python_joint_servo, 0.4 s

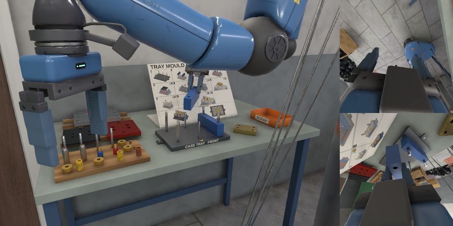R joints 13 -3 105 23 -105 80, 415 -208 167, 3 39 -92, -100 -3 -4, 30. L joints 40 14 101 0 -115 -40, 406 493 243, 0 0 -100, 0 -100 0, 94. Torso joints 845. Base. Camera 166 734 384, 34 -89 -31, -94 -35 -1
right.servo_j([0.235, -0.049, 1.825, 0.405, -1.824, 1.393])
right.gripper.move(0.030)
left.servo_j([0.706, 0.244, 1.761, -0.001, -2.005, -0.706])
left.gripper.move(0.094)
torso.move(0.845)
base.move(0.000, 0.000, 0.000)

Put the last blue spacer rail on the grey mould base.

right.servo_j([0.060, 0.088, 1.669, 0.444, -1.887, 1.289])
right.gripper.move(0.016)
left.servo_j([0.707, 0.244, 1.761, 0.000, -2.005, -0.707])
